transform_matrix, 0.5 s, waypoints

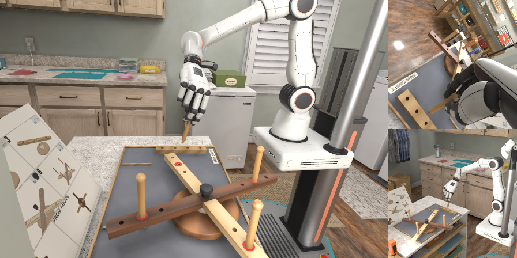R 542 97 160, 29 8 -95, -20 98 2, 0, tips 20 58 175, 35 84 178, 7 70 175, -14 58 82, -30 58 74. Camera 672 878 448, -17 -91 -39, -98 16 6
matrix: -0.938 -0.196 0.285 0.542 -0.180 0.980 0.081 0.097 -0.296 0.024 -0.955 0.160; gripper: 0.000; thumb: 0.020 0.058 0.175; index: 0.035 0.084 0.178; middle: 0.007 0.070 0.175; ring: -0.014 0.058 0.082; little: -0.030 0.058 0.074

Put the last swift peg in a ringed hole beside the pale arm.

matrix: -0.931 -0.313 0.189 0.580 -0.270 0.937 0.223 0.193 -0.246 0.156 -0.956 0.191; thumb: 0.026 0.086 0.164; index: 0.030 0.061 0.170; middle: 0.008 0.060 0.170; ring: -0.014 0.061 0.079; little: -0.030 0.059 0.072
